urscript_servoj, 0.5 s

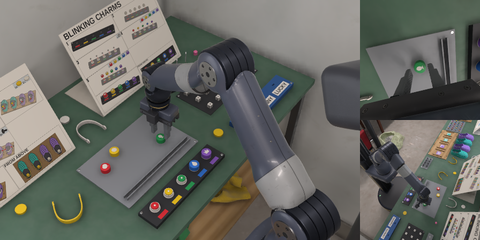R joints 15 55 68 -1 57 -109, 587 -146 845, 0 -1 -100, -100 -8 0, 38. Torso joints 490. Base. Camera -52 570 1874, 43 -55 -71, -79 -62 0
servoj([0.2648, 0.9606, 1.1901, -0.0165, 0.9879, -1.9105])
rq_move(167)
set_torso([0.490])
set_base([0.000, 0.000, 0.0000])

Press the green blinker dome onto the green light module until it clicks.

servoj([0.2639, 0.9985, 1.1929, -0.0170, 0.9461, -1.9091])
set_base([0.000, 0.000, 0.0002])
